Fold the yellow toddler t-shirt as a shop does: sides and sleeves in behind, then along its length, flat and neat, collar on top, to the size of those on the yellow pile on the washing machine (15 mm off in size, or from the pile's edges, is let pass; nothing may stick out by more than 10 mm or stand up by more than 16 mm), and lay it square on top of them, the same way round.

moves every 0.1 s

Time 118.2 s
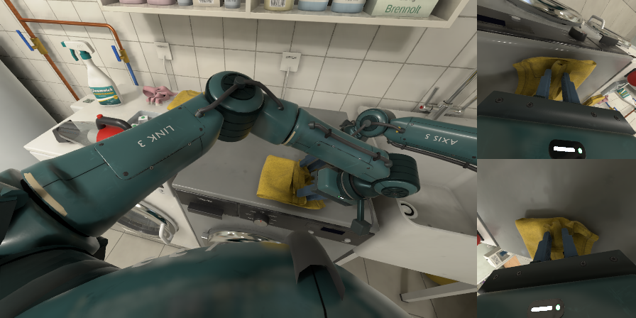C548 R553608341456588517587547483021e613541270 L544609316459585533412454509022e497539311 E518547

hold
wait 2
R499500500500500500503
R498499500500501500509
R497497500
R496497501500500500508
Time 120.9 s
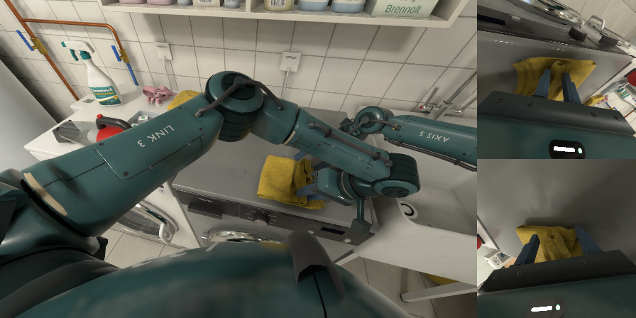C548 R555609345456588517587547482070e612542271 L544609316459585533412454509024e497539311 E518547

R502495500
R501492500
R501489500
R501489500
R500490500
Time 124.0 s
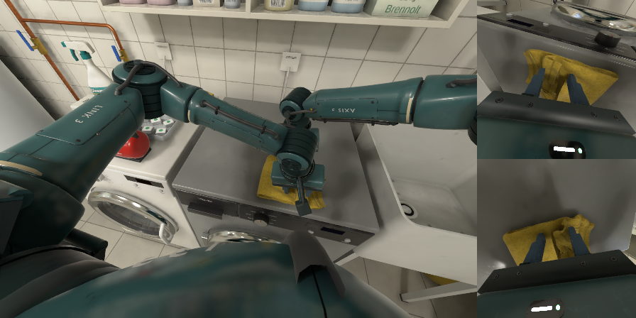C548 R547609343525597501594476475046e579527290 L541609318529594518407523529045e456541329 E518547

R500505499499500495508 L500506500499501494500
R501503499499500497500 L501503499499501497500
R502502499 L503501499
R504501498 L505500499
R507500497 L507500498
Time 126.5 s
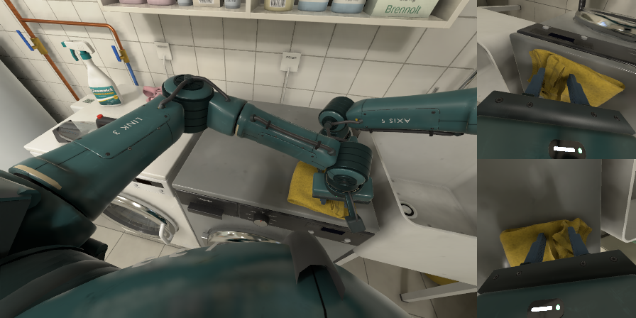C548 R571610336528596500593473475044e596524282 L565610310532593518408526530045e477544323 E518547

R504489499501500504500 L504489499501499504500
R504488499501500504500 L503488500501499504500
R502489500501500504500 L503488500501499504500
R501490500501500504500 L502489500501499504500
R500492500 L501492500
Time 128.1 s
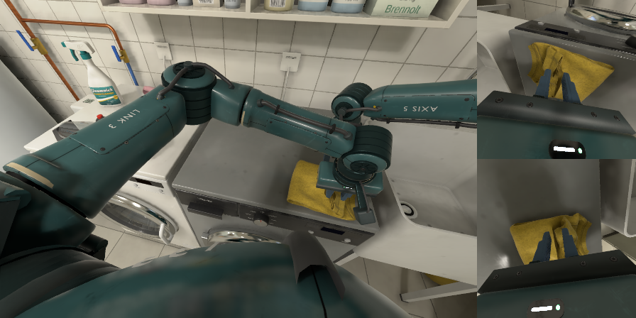C548 R569603335517598502594484470018e600520279 L562602312523595520407516532019e479539322 E518547

R491501499500503501500 L490501503500504501500
R492501499501503501494 L491502503500504501494e493497503
R493501500501503501500 L492502502501503501500
R493502500500502501500 L492502503501502501500
R495502500500502501500 L494502503500502501500
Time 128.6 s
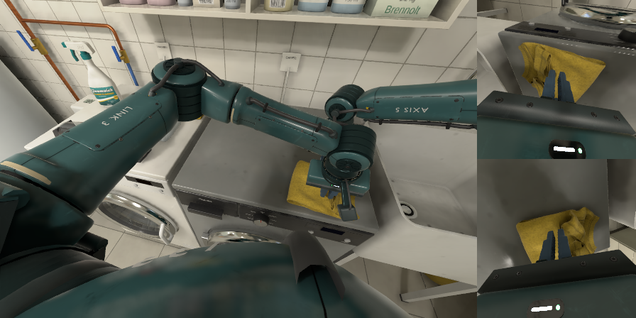C548 R565604335516599502593486465007e598521280 L558604313522595520408514538008e475538324 E518547

R496502500 L496502501
R498502500 L498502500
R499502500500500500503 L499503500500500500503
R500504500500501500503 L500504501500500500503
R500505500500500500503 L500506500500500500497
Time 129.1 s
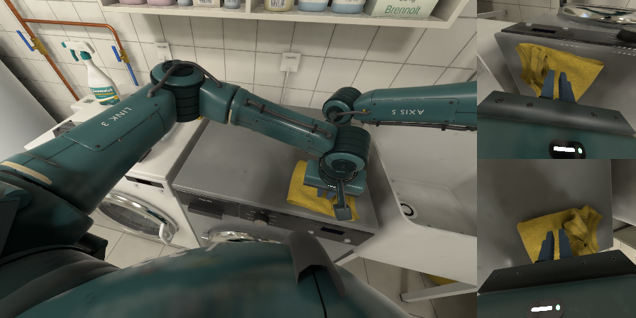C548 R564605335516599502592486464010e598522280 L557605313522596519409514538006e474539324 E518547

R500507500500500500497 L500507500
R500508500 L500509500
R500510500 L500510500
R500511500 L500510500
R500510500 L500509500
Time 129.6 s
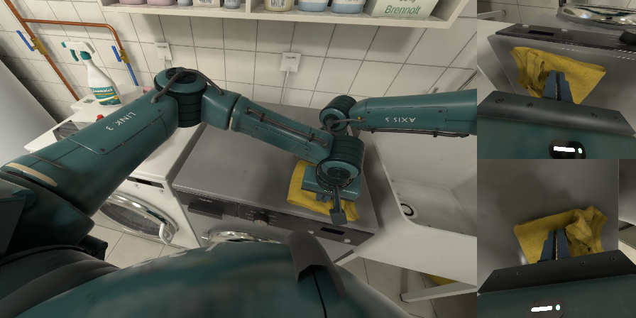C548 R564610335516599502592486464005e597524281 L557610313522596519409514538005e474542324 E518547

R500509500500500500497 L500509500
R500508500 L500508500
R500506500500500500507 L500505500500500500497
hold
L500501500500500500507
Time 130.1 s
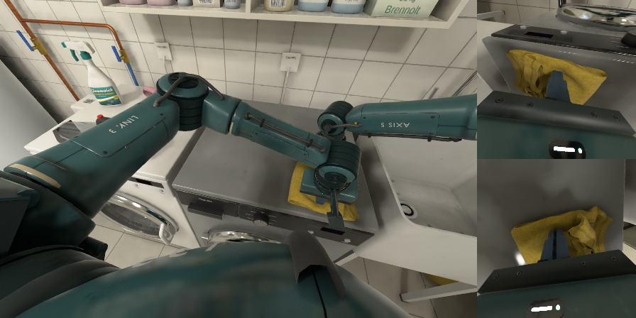C548 R564613335516599502592486464003e597526282 L557613313522596519409514538000e475544324 E518547

hold
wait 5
R500501500 L500501500
hold
R500502500 L500502500
hold
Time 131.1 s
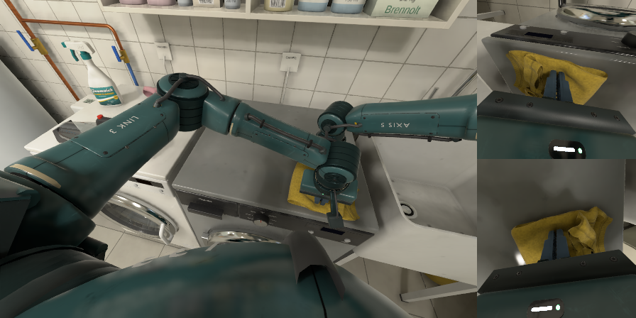C548 R564613335516599502592486464003e597526282 L557613313522596519409514538004e475544324 E518547

L501502500
R500501500 L501502501
hold
hold
R500502500
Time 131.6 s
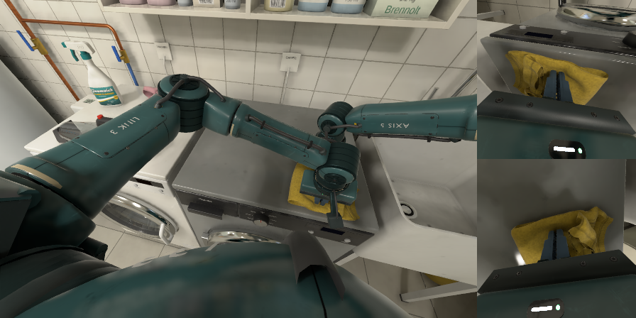C548 R564613335516599502592486464003e597526282 L557614314522596519409514538004e475545324 E518547

L500501500
hold
hold
hold
R503501499500500501510 L502500499500500500510
R505501498500500501516 L504500498501500501516
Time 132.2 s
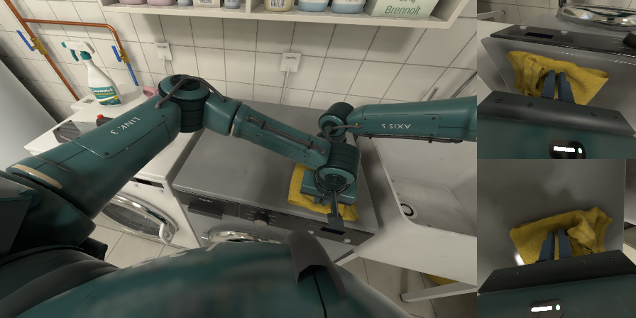C548 R564613335515599502592486464009e597526282 L557614313522596519409514538008e475545324 E518547

R505500498 L505501498
R503501499500499500508 L504501499500500501509
R503501499 L503501499
R503501499500500501507 L503500499500500500506
R504501499 L504500499
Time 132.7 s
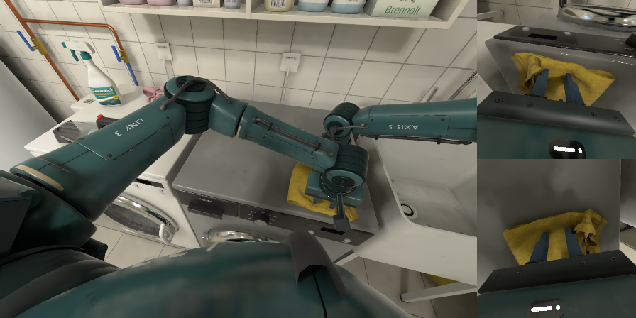C548 R566613334514599502593487464031e599526281 L559614312521596520409512539032e478545323 E518547

R503501499500500501506 L504500499500500501507
R504501499 L503501499
R504501499500500501507 L503501499500500501506
R504501499 L503500499
R503501499501500501506 L504500499501500500506
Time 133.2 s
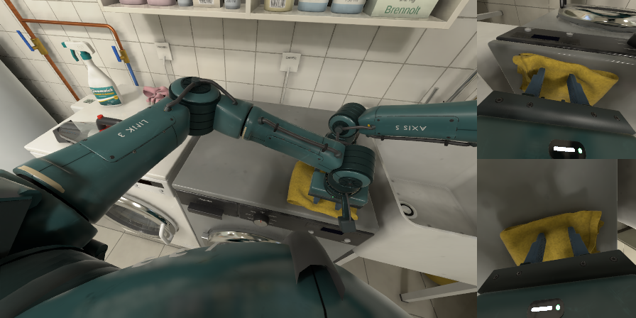C548 R568613334513599502593489464048e601526279 L561614312520596520408511538049e480545322 E518547

R503501499 L504500499501499500500
R504501498500500500506 L503501499500499501506
R504501498 L503501499
R504501499500500500507 L503501499500500500506
R504501499 L504500499
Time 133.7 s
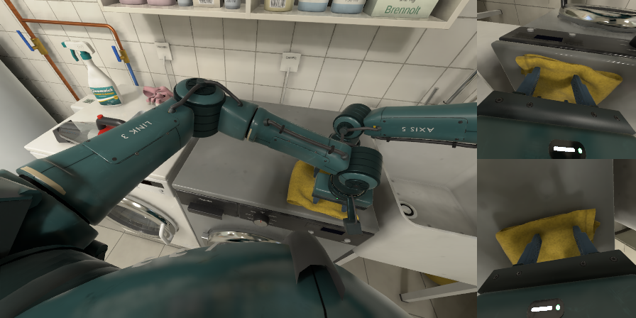C548 R570613333512599503593490464062e603526278 L563614311519596521408510538062e482545321 E518547

R504501499500500501506 L504500499500500501506
R504501499 L504501499
R503502499500500501506 L503501499500500500506
R504501499 L503500499501500500500
R504501498500500500506 L503500499501500500506
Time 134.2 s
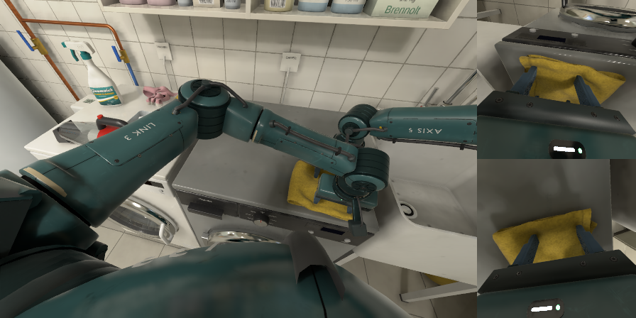C548 R571613332510599503593492464074e605526276 L565614311518596521408509538074e485545319 E518547

R504501498500500500500 L504501499500500501500
R503501499500500500506 L503501499500500501507
R504501499500500500500 L504500499
R504501499 L503500499
L502501499
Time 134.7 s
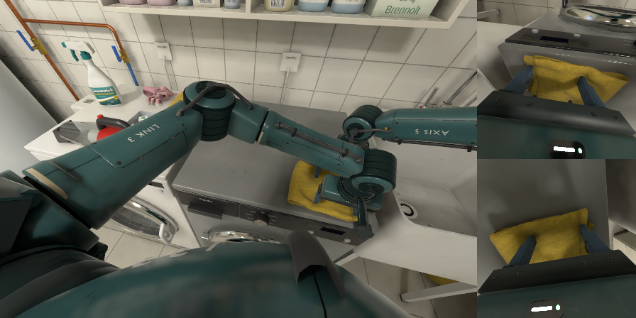C548 R573613332510599504593492464085e606526275 L566613310516596522408507538087e487545318 E518547

R501502500500500500500
hold
R501501500
L501500500
R501499500 L501498500
R500497500500500499497 L500496500500499500497
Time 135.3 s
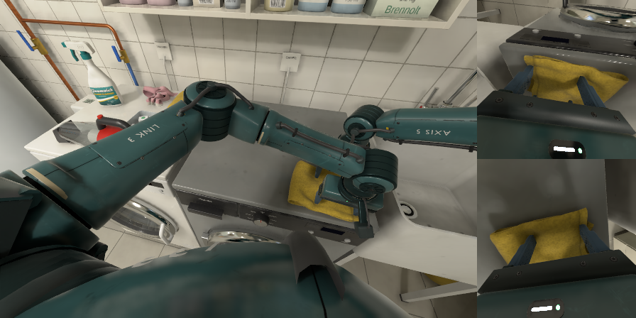C548 R573612332509599504593493464085e607526275 L567613310516596522408507538086e487545318 E518547

R500494500500500500496 L500494500
R500491500 L500491501
R499489500 L499489501
R498488501 L498489501500500500497
R498489501 L498490500
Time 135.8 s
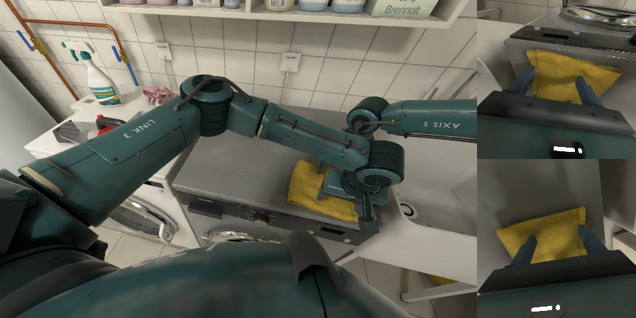C548 R573608332509599504593493464081e607524274 L566609310516596522407507537081e486543318 E518547

R498492501500500499496 L498492500500501500497
R498495501 L498495501
R497497501499500500496 L497497501500500500496
R495499502 L495498502
R493500503498500500495 L493498502499499499495e491496505
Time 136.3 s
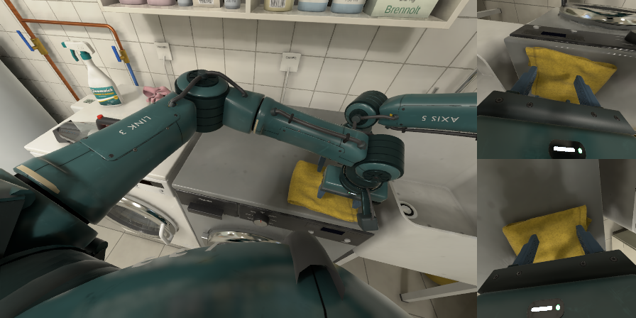C548 R571605332510599503593492464069e606522275 L564606310517596522408508537070e484541320 E518547

R491500504497500499500 L490498503e489495506
R490499505497500499494 L489499504499500499494
R488499505496501499500 L487499504498500498500
R486500506495501499493 L486499504498499498494
R484500507495500499500 L484499505498499498500
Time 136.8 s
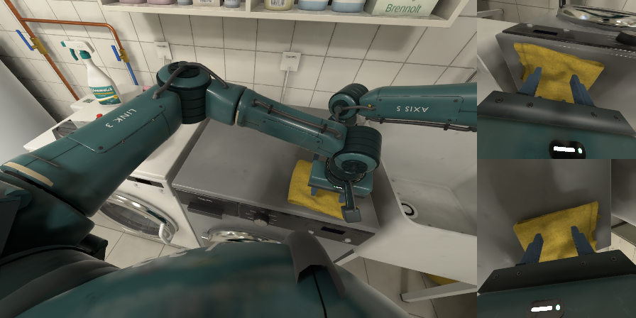C548 R566604335511599496593488464055e599523280 L558604312519596519407511536057e477539323 E518547

R484500508495500499493 L482500506498499498492
R483500509494501499500 L480500507498499497500
R481500509493501499491 L479499507498499497491
R479500509493500499500 L478499507498499497500
R479500510493500499493 L477500507498499497493e471499506
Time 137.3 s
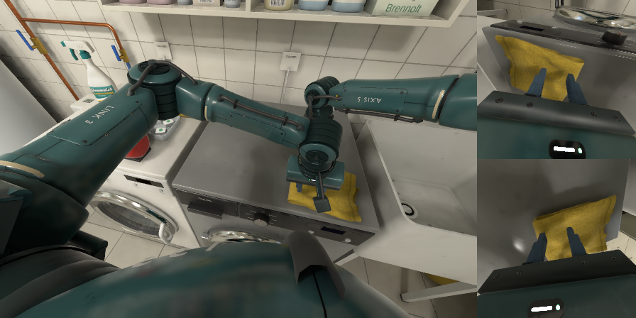C548 R555604340513598483592482466035e586528288 L546604316525596516408518534036e463540327 E518547

R480500510493500498500 L478500507498499497500e471497505
R482500508494500498497 L481500506498499498497e476501503
R486500506496500499500 L486500505498500498500e480502502
R491500504497500500500 L490500503
R496500502 L494500502
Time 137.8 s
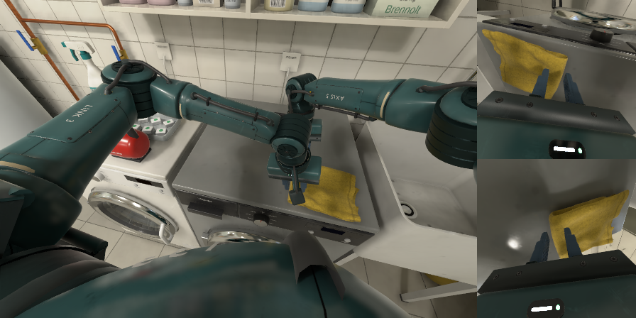C548 R548605343515596474592477468030e572533293 L538604318528595514408522533030e451541329 E518547

R498500501
L500500500500499500500
hold
hold
R501501500 L500502500
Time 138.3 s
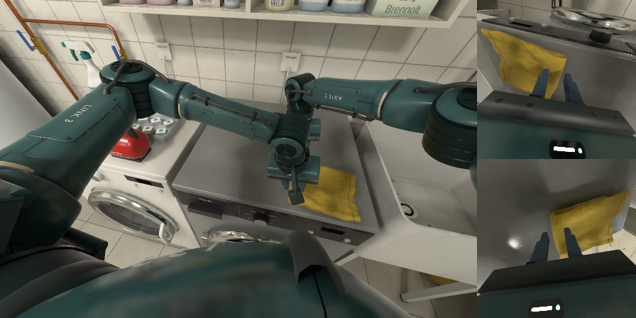C548 R547605344515596475592477468030e571534293 L538604319528595514408522532030e451541329 E518547

R501503500 L500503500
R500505500 L500505500
R500506500 L501507500500501500500
R500507500 L501508500
R501507500 L500508500
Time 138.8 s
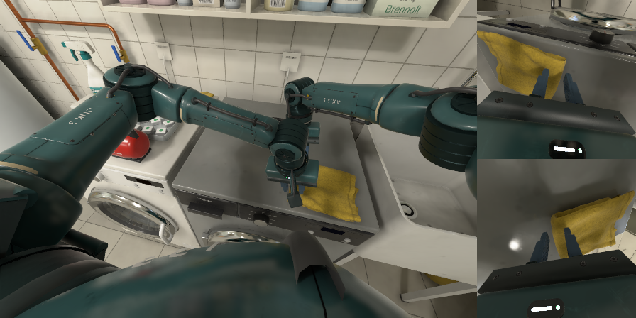C548 R547607344515596475592477468030e571535293 L538607319528595514408522533030e451543329 E518547

R501507500 L500507500
R500507499500501500500 L500507500
R500507499 L500508499
R500507500 L500508500
R500507500 L500508500
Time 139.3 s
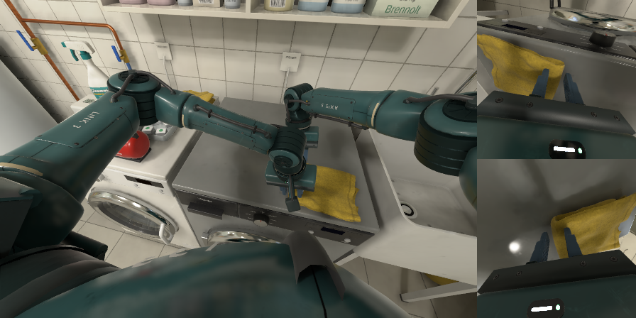C548 R548611343515596474592477467030e571537293 L538612319528595514408522533030e451545329 E518547

R500506500 L500507500
R500505500 L501506500
R500504500 L501504500
L500502500
hold
hold
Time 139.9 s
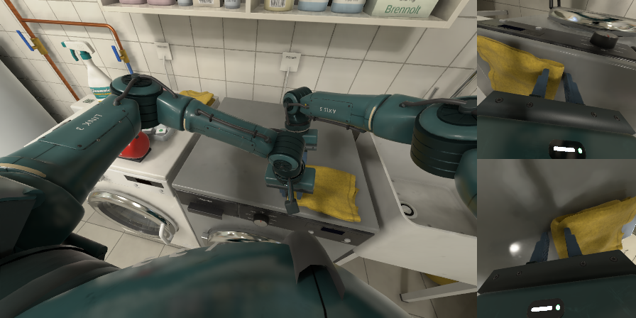C548 R548613343515596474592477467030e571539293 L538614319528595514408522533030e452547329 E518547

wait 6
L500501500501501501500
L500502500501501503500
L500502500501500503500
R500501500500499501496 L500501500501500501497
R501500500 L501500500500500500500
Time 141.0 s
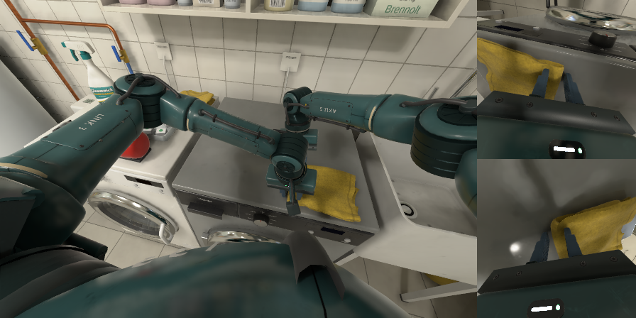C548 R548613343514596474592477467030e571539293 L538615319525596515408519534030e453546328 E518547

R502500499500500500495 L501500500500500500494
L502500499
R502500499500500500495 L502500499500500500494
L502499499
R502500500500500500497 L502499499500500500497
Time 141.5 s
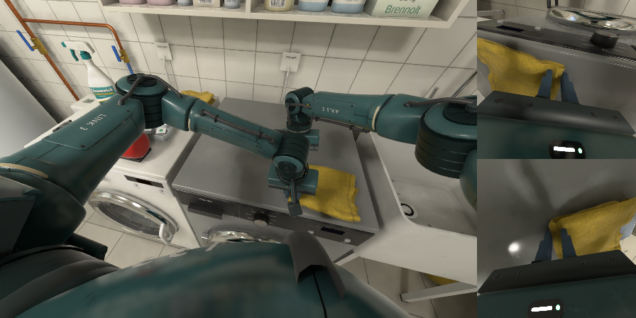C548 R549613343514596475592478467018e572538293 L539614318525596515408519534018e454546328 E518547

R502500500
R503499499 L502500500
hold
hold
hold
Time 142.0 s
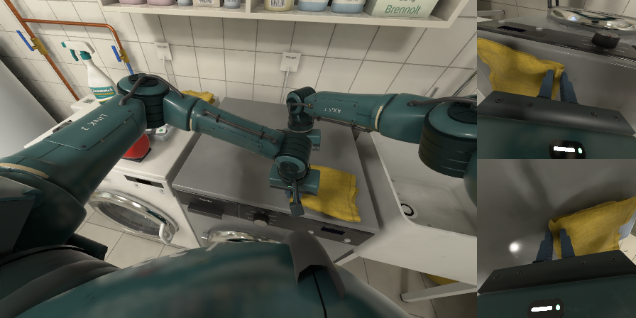C548 R550613343514596475592478467015e573538293 L540614318525596515408519534015e455546328 E518547

R500501500500500500495 L501500499500499500495
R501501500 L502500499
R502500499500500500497 L502500499499500500497
R502500499 L502500499499500500500
R502500500500500500497 L502501499500500500497
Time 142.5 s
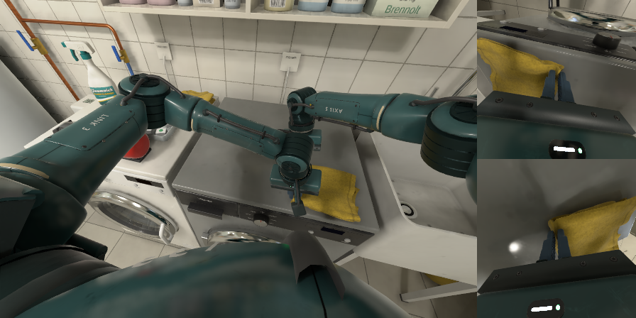C548 R550613342514596475592478467007e573538293 L541614318525596515408520533008e456546328 E518547

R502500500 L502501499
hold
hold
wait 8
R501498500 L501498500500500501500
R501496500 L502496500
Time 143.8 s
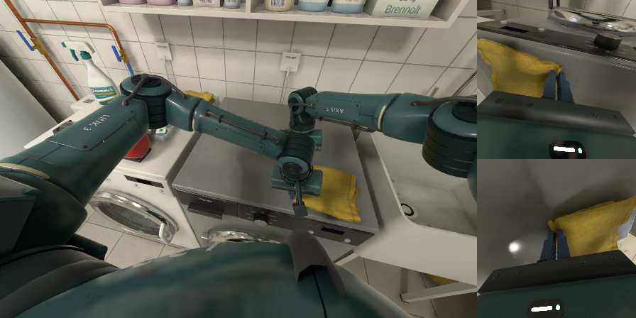C548 R551613342514596474592478467005e574537293 L541614317525596515408519533006e456546328 E518547

R502493501501500501500 L503493501500500502500
R503490501501500502500 L503490501501500502500e506490500
R504488501501500503500 L503487501501500502500e506487500
R504487500501500503500 L503487501501500503500
R504486501501500503500 L504486501501500503500
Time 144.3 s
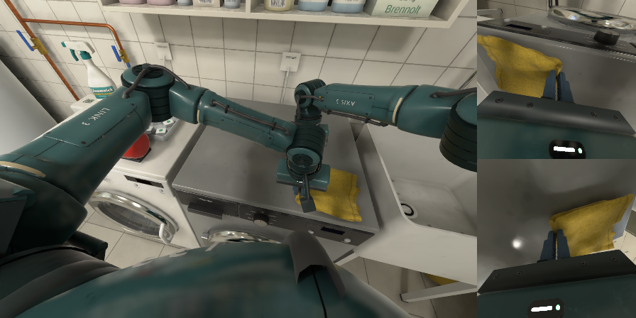C548 R552607343511597476593481467005e578534291 L543608318521596516407515533006e460542328 E518547

R503486501 L504486501501500503500
R504486501500500502500 L504486501501500503500
R504485501501500503500 L504485501501500503500
R504486500501500503500 L504486501501500503500
R504486500501500503500 L504486501501500502500
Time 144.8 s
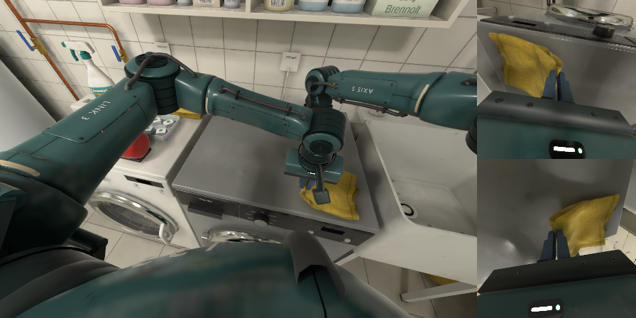C548 R554600343507597478593486467005e582530290 L545601318517597517406510533006e464537327 E518547

R504485501501500503500 L504486501501500502500
R504486501501500503500 L504486501502500503500
R504486501501500503500 L504486501502500503500
R504486501 L504486501501500503500
R504487501501500502500e503491498 L503487501
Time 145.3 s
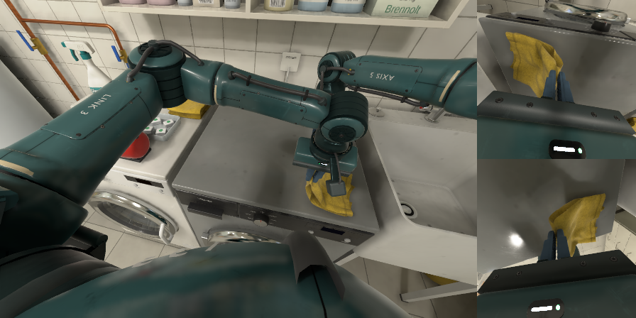C548 R556592343501598480594492467005e586526288 L547593319512597520406504533006e468533326 E518547

R503489501501500502500 L503489500501500502500
R502491500 L503491501501500502500
R501494500500500501500 L502494501
L501497500500500501500
L500499500
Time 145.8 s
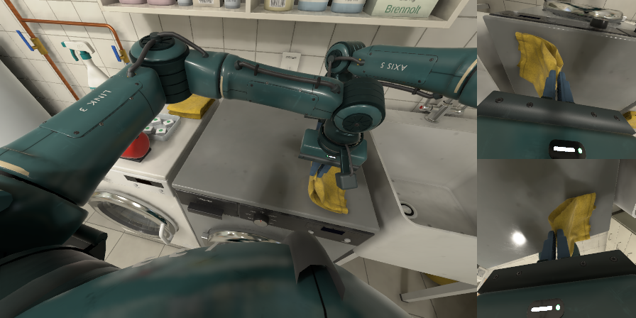C548 R557588344499598481594494467005e587523287 L548589319509597521406502533006e470530325 E518547

hold
hold
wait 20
R501497500500500501500 L500497500
R502494501 L500494500500500499500
R503490501500501501500 L501490500
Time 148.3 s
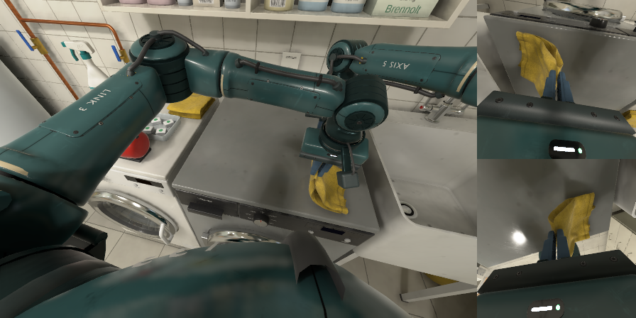C548 R558587344498598480594495467005e587523286 L548588319509597521406502533006e470530325 E518547

R502488501 L502488501500501500500
R503486501 L503486501e502490498
R504485501501500501500 L503485501501500501500e503488497
R504482502501501501500 L503482502501500501500
R504480502500501501500 L503480503501501502500
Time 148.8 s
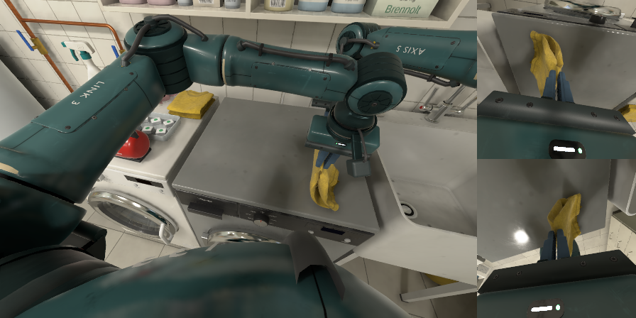C548 R559579344497598481594497465004e588520285 L549580320509597521406501534006e471525324 E518547

R504478503500501502500 L503478504501502502500
R504478503501502502500 L502479504501502502500
R505479504501502502500 L503479504501502502500
R504479505501502502500 L502479505501502503500
R503481505501503503500 L501481506501502503500
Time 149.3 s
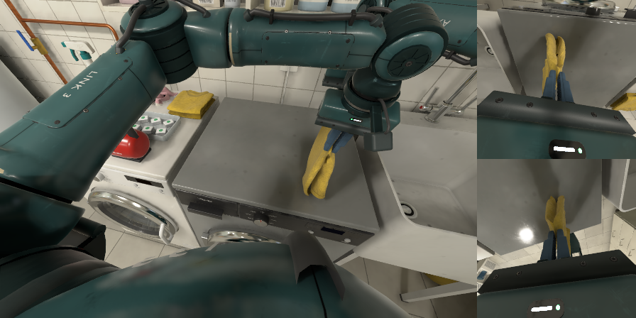C548 R562568346492598483593501463004e587516284 L551569322506597523407497538006e474520322 E518547

R503483505501504503500 L500483507501503503500
R504484506502504503500 L499484508502505503500
R503485506502505503500 L498484509502506503500
R503485506502507504500 L497485510502507504500
R503486507502509505500 L497486510503508505500
